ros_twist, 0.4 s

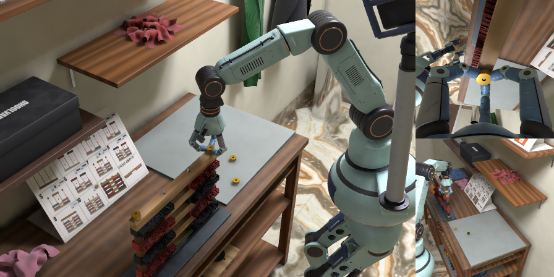R 482 184 281, 1 0 -100, 77 -64 1, 17, tips 0 -18 131, 11 11 130, -13 9 131. Base. Camera 306 1406 1289, 12 -78 -61, -99 -14 -1

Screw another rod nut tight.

twist: {linear: {x: 0.001, y: 0.000, z: 0.000}, angular: {x: 0.01, y: 0.01, z: -0.35}}
gripper: {position: 0.002}
thumb: {thumb_x: 0.000, thumb_y: 0.000, thumb_z: 0.000}
index: {index_x: 0.003, index_y: 0.003, index_z: 0.005}
middle: {middle_x: 0.000, middle_y: 0.000, middle_z: 0.000}
cmd_vel: {linear: {x: 0.000, y: 0.000}, angular: {z: 0.000}}
